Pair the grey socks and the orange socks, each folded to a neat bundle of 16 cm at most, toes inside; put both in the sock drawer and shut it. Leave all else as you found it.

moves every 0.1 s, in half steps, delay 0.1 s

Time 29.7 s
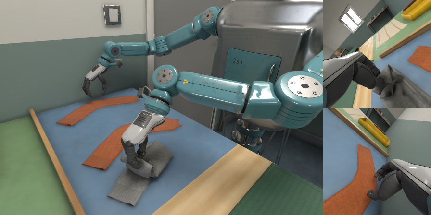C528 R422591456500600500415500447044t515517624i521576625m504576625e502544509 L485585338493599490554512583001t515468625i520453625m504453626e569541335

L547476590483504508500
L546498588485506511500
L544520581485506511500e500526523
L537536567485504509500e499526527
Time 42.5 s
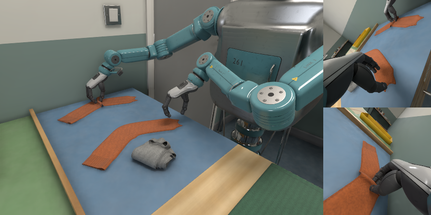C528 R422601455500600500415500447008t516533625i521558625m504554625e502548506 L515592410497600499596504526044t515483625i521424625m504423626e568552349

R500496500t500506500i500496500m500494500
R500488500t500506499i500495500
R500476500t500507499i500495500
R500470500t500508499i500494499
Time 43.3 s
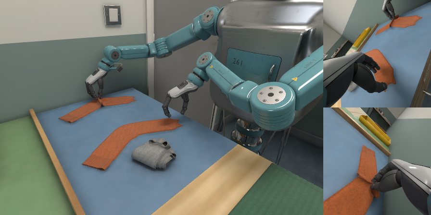C528 R422596455500600500415500447000t516537626i521552626m504549627e502546508 L515591410497600499596504526044t515483625i521424625m504423626e568552349

hold
hold
R500490500
R500474500500500502500
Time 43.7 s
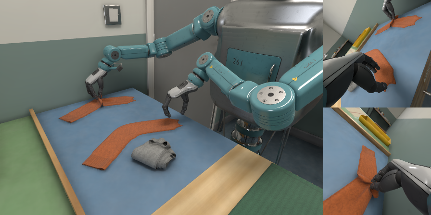C528 R422596455500600500415500447000t516538626i522551626m504548626e502546508 L515592410497600499596504526044t515483625i521424625m504423626e568552349

R500446500497500505500
R500422502496500507500
R501404502494500509500
R502394500493500511500
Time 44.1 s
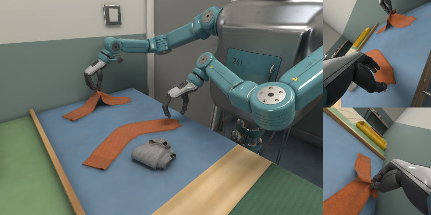C528 R421583455496600498415495447000t516538626i522551626m504548626e502543511 L515591410497600499596504526044t515483625i521424625m504423626e568552349

R502392500493500511500e499454527
R504392499491498512500
R513398489491492512500
R524408477491486512500
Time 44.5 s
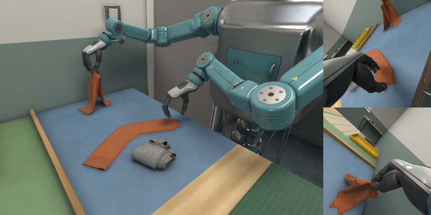C528 R422560455487599492417485447000t516538626i522551626m504548626e502534516 L515591410497600499596504526044t515483625i521424625m504423626e568552349

R541426461491478510500
R554446448494472509500
R565468440494466507500
R569484437495462503500
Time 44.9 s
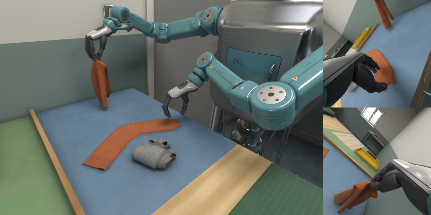C528 R431545445482597484428476435000t516538626i522551626m504548626e502529519 L515592410497600499596504526044t515483625i521424625m504423626e568552349

R574496436496462501500
R574500436498462501500
R571502438498466501500
R565500438498470500500
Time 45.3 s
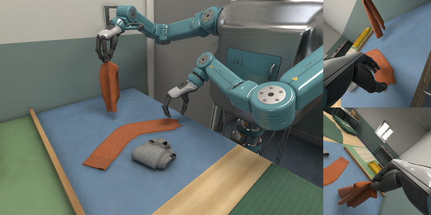C528 R447544432485596478449473418000t516538625i522551626m504548626e502531519 L515592410497600499596504526044t515483625i521424625m504423626e568552349

R559502439498474500500
R551504438498480500500
R544508439500486500500
R536510439500490500500
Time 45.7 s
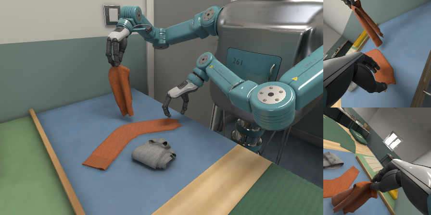C528 R459545418489596475463472411000t516538625i522551626m504547626e500535512 L515592410497600499596504526044t515483625i521424625m504423626e568552349

R522518437498492500500
R509528432498494500500
R493540428500496500500
R482550423500494500500
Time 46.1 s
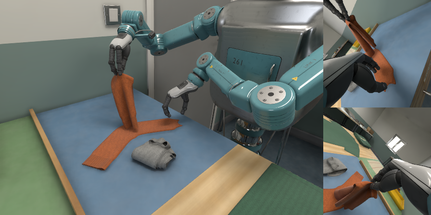C528 R463550404491596474468472409000t516538625i522551626m504547626e496542502 L515591410497600499596504526044t515483625i521424625m504423626e568552349

R478560422500490500500
R478566422500488500500
R478570422500486502500
R478574422498484501500
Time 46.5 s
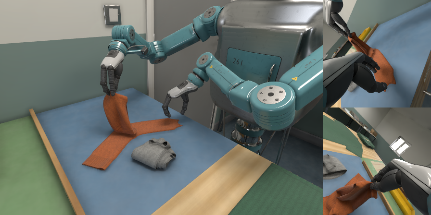C528 R459563388493596474475473407000t516538625i522551626m504547626e494548486 L515592410497600499596504526044t515483625i521424625m504423626e568552349

R477578426498482500500
R479580429500482500500
R480582433500482502500
R481580437499484504500
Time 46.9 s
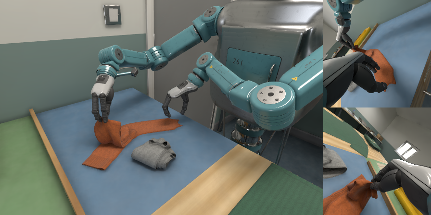C528 R454579372497596473488473405000t516538625i522551626m504547626e494552469 L515592410497600499596504526044t515483625i521424625m504423626e568552349

R484574449497490505500
R488564458497494505500
R491554471497498505500
R493540478496502507500i498491496m501495497
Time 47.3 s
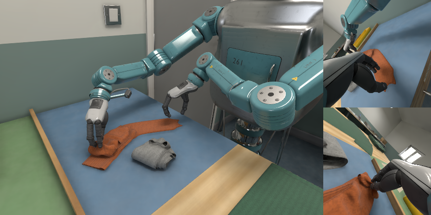C528 R451594362497596471496471404000t516538625i522551626m504547626e497553454 L515592410497600499596504526044t515483625i521424625m504423626e568552349

R498524485t500508496i499499498m500503499
R499510489t499492499i500514501m499519502
R499502489t499480500i500523500m500526500
R499500489498500501500t499477500i499521500m500523500
